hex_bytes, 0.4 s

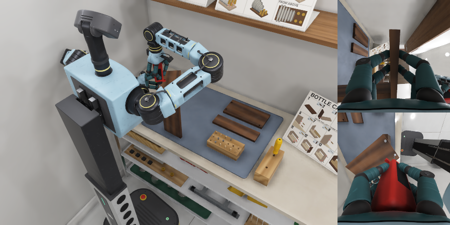R -114 842 1103, -1 100 0, -60 -1 -80, 16, tips 19 -16 129, 19 16 129, -19 18 130, -19 -18 130. L -119 1009 1275, 100 -8 -1, -8 -100 0, 9, tips 19 12 130, 19 -12 130, -19 -12 130, -19 12 130. Base. Camera 1291, -6 71 71, 100 8 0

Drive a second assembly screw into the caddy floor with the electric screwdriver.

7CA78E7FD800800800FF78008008008008008008008008008008008008397FB8B08256FE802FFF8008008008008017F28008087F4800800800800800800
